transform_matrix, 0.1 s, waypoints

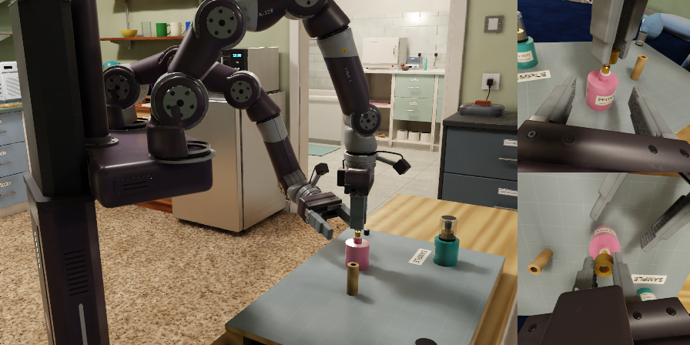R 405 -316 807, 0 1 -100, 76 65 1, 25. L 409 -262 771, -3 -97 -24, -100 4 -1, 72. Base. Camera -282 -1084 1189, 48 84 -26, 86 -50 -2
right matrix: -0.646 0.763 0.003 0.405 0.763 0.646 0.006 -0.316 0.003 0.006 -1.000 0.807; gripper: 0.025
left matrix: -0.021 -0.999 -0.035 0.409 -0.240 0.039 -0.970 -0.262 0.970 -0.012 -0.241 0.771; gripper: 0.072
base: 0.000 0.000 0.000

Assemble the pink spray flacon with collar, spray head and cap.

right matrix: -0.640 0.769 0.000 0.405 0.769 0.640 0.001 -0.316 0.000 0.001 -1.000 0.807; gripper: 0.000
left matrix: -0.011 -1.000 -0.029 0.409 -0.248 0.031 -0.968 -0.262 0.969 -0.004 -0.248 0.771
